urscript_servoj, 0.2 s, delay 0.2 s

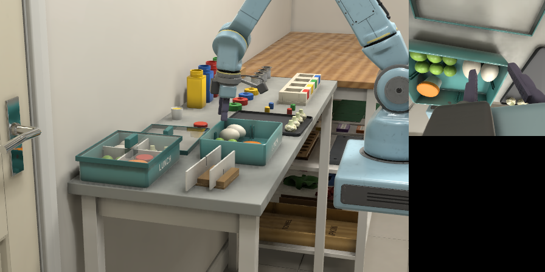R joints 0 27 3 122 -9 30 -26, 493 18 78, 9 1 -100, 37 -93 2, 51. Torso joints 520. Base. Camera 54 1686 516, 27 -92 -28, -96 -28 0
servoj([0.0015, 0.4652, 0.0485, 2.1344, -0.1643, 0.5238, -0.4477])
rq_move(75)
set_torso([0.520])
set_base([0.000, 0.000, 0.0000])

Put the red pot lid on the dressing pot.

servoj([0.1227, 0.5745, -0.0152, 1.9124, -0.0964, 0.5829, -0.3983])
